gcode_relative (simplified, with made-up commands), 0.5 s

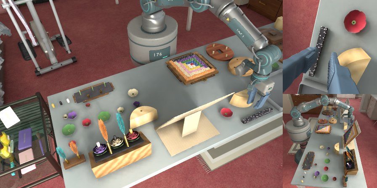R 757 231 81, 10 2 -99, -98 -15 -11, 27. Base. Camera 1261 -415 860, -67 15 -73, 27 96 -5

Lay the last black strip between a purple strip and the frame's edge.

G91 G1 X19.2 Y6.1 Z-16.5 A-0.1 B-0.4 C0.0 S27.4
